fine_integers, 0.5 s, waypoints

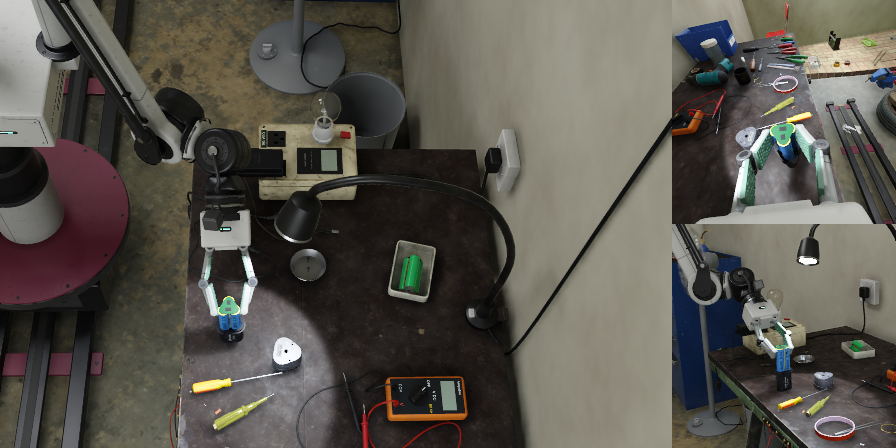R 509 522 102, 84 3 -54, 4 -100 -1, 33. Base. Camera 1056 590 1345, -49 8 -87, 4 100 7
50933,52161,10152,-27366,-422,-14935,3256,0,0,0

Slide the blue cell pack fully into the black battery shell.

51028,52155,9281,-27379,-420,-14906,2183,-4,0,0
